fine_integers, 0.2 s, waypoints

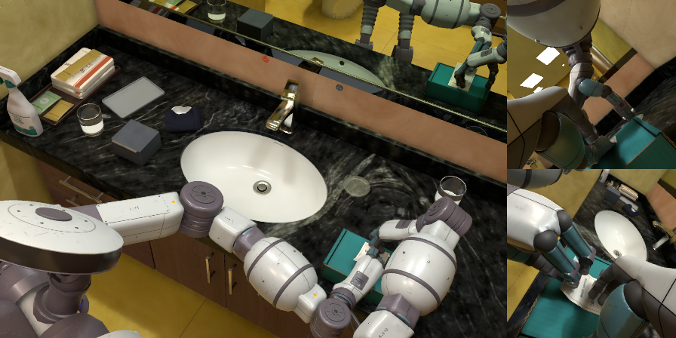R 884 -256 917, -2 -15 -99, -16 98 -15, 67, tips 21 14 154, 30 102 155, 6 100 154. L 809 -238 934, 63 32 -71, -72 -10 -68, 0, tips 21 -47 153, 30 -68 154, 5 -68 154. Base. Camera 50 -611 2242, 43 49 -76, 76 -65 2
88416,-25584,91736,2543,-30940,2358,6651,2128,1397,15353,2989,10176,15491,604,10001,15364,80949,-23794,93358,-18815,14902,-4097,42,2116,-4748,15295,2959,-6839,15442,546,-6820,15405,0,0,0

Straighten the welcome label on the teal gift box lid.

88399,-25791,91212,2517,-30889,2578,6845,2140,1373,15356,2964,10323,15527,601,10274,15471,81079,-23833,93293,-18815,14909,-4087,1989,2116,-3448,15295,2959,-7839,15442,546,-7820,15405,-5,38,1
